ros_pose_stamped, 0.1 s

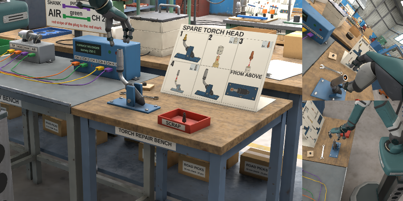R 478 -231 241, 3 -9 -100, 90 -43 7, 49, tips 15 15 124, 24 78 125, 6 79 125. Base. Camera -1125 -1064 582, 87 38 -30, 40 -91 1
pose: {position: {x: 0.4783, y: -0.2315, z: 0.2406}, orientation: {x: 0.846, y: 0.530, z: -0.010, w: 0.047}}
gripper: {position: 0.0487}
thumb: {thumb_x: 0.0148, thumb_y: 0.0148, thumb_z: 0.1244}
index: {index_x: 0.0237, index_y: 0.0783, index_z: 0.1253}
middle: {middle_x: 0.0065, middle_y: 0.0788, middle_z: 0.1249}
base: {forward: 0.0000, left: 0.0000, turn_left: 0.000}

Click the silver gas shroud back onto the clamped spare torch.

pose: {position: {x: 0.4782, y: -0.2314, z: 0.2834}, orientation: {x: 0.846, y: 0.531, z: -0.011, w: 0.045}}
gripper: {position: 0.0488}
thumb: {thumb_x: 0.0149, thumb_y: 0.0149, thumb_z: 0.1244}
index: {index_x: 0.0242, index_y: 0.0781, index_z: 0.1252}
middle: {middle_x: 0.0064, middle_y: 0.0790, middle_z: 0.1248}
base: {forward: 0.0001, left: 0.0000, turn_left: 0.000}
